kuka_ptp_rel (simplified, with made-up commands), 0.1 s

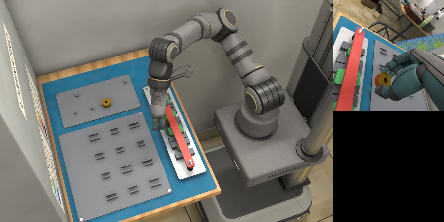R joints 82 68 121 106 -45 76 -22, 412 14 912, 0 0 -100, 51 86 0, 23, tips 13 21 104, 20 57 105, 5 57 105. Torso joints 338. Base. Camera 614 655 1980, -18 -52 -83, -94 33 0

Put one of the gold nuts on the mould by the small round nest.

PTP_REL {A1 -2.55, A2 0.29, A3 -0.25, A4 -0.74, A5 1.18, A6 1.22, A7 -2.18}
GRIP(8.5)
